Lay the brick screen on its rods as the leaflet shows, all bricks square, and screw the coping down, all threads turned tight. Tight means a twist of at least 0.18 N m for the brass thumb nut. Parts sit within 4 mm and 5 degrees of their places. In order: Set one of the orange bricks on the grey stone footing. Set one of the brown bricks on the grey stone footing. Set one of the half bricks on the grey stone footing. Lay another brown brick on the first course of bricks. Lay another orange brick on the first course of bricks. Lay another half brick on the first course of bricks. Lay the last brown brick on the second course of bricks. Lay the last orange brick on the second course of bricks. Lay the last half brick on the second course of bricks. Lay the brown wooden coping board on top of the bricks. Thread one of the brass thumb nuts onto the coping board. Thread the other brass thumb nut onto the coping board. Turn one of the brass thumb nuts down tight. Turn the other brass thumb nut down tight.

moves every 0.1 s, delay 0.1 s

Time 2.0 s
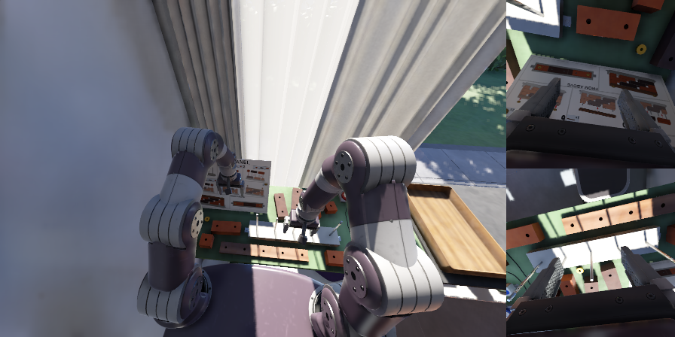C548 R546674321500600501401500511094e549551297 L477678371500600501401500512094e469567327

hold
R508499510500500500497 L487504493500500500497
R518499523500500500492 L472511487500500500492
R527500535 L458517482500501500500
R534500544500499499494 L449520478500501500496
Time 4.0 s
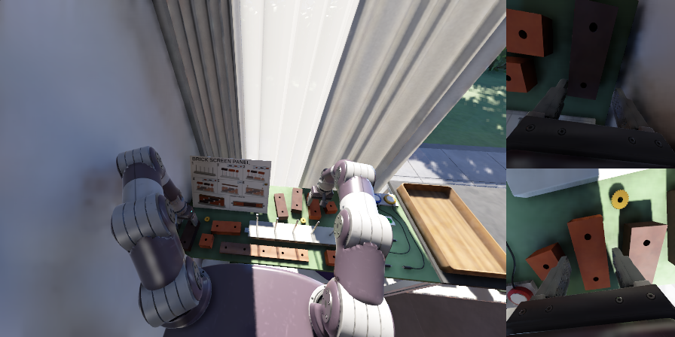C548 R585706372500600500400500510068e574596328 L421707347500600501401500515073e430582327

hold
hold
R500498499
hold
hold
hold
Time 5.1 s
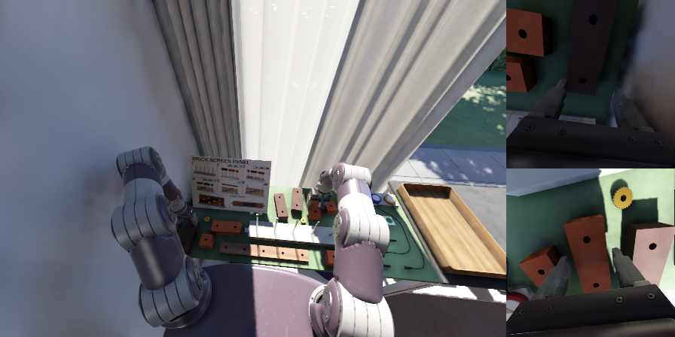C548 R585711372500600500400500510068e574600328 L421707347500600501401500515073e430582327

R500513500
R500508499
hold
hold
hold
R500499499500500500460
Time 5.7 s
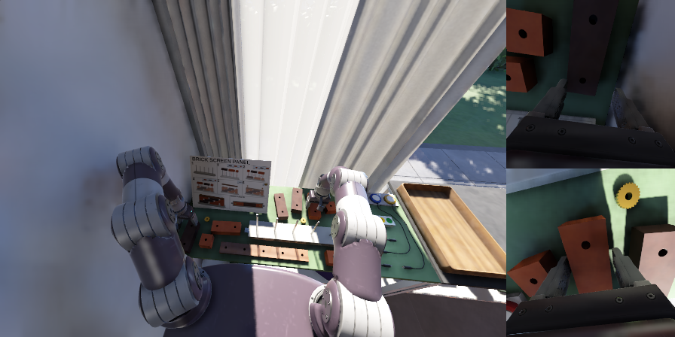C548 R585717372500600501400500510068e574606329 L421707347500600501401500515073e430582327

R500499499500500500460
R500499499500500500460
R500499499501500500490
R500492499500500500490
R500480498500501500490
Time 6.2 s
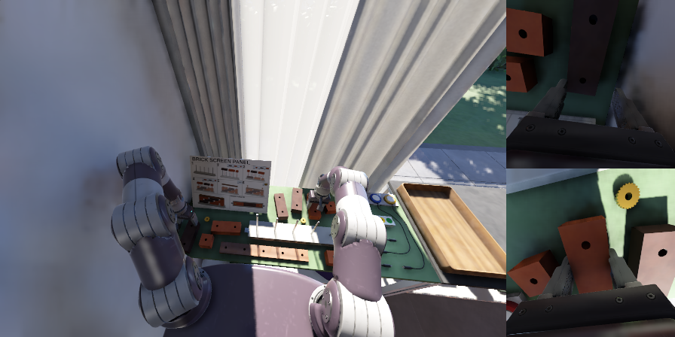C548 R585717372500600501400500510055e574606329 L421707347500600501401500515073e430582327

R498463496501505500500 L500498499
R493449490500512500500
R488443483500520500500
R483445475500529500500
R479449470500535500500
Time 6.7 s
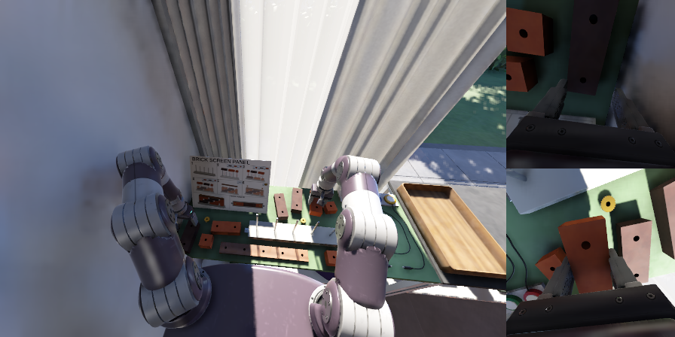C548 R582698368500600501404500527055e572586324 L421706347500600501401500515073e430582326

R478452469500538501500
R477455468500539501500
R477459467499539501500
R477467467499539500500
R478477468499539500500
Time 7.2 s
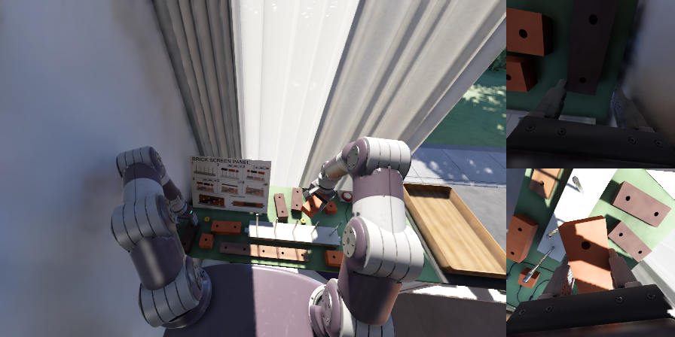C548 R572676354500600501437499578055e564561310 L421706347500600501401500515073e430582327

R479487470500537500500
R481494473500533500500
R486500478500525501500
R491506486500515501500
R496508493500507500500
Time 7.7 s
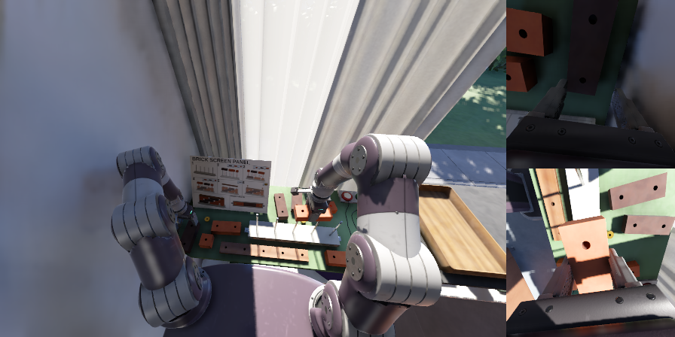C548 R560668337500600501502499600055e558552300 L422706347500600501401500515073e430582327

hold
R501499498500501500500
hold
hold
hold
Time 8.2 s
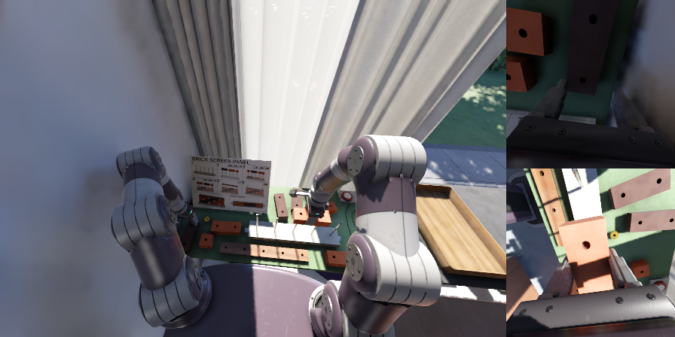C548 R559671336499600501509499600055e557553301 L421706347500600501401500515073e430582327

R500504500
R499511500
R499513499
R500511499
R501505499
